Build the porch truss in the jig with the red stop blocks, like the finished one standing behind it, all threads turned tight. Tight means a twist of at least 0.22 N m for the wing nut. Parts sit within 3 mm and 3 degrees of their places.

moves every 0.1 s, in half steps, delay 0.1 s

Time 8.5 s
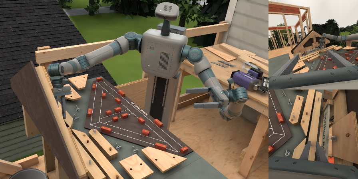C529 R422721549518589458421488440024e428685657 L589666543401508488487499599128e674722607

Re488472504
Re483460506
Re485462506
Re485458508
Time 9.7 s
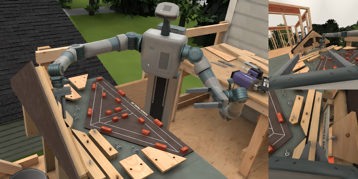C529 R422721549518589458421488440024e421665662 L589666543401508488487499599128e674722607

hold
hold
hold
R498516500
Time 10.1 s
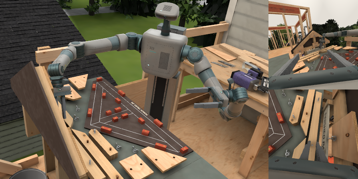C529 R422721549518589458421488440024e421663662 L589666543401508488487499599128e674722607

R498534498502500500500
R498548498
R497546496
R496536499
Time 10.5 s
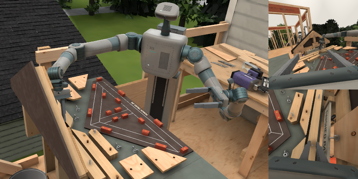C529 R421728549518589459421489440024e422667661 L589667543401509488487499599128e674722607

R494522499
R492512497
R489506493
R486500490
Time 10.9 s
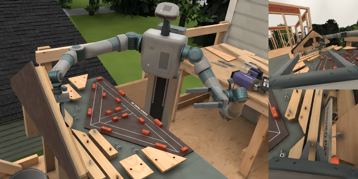C529 R420731548518589459421489440025e424668659 L589666544401508488487499599128e674722607

R483498490
R485498492498502502500
R492498497498502502537
R501494504
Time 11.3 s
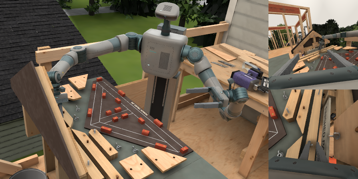C529 R418731546518589459421489440030e425668657 L589667543401508488487499599128e674722607

R508488511
R514486514
R514486514
R510492511
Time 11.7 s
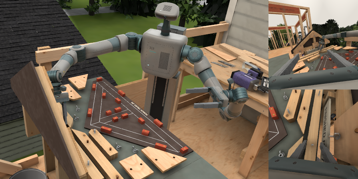C529 R420730547518589459421488440062e424668659 L589666543401508488487499599128e674722607

hold
hold
hold
R502522502
R502544500
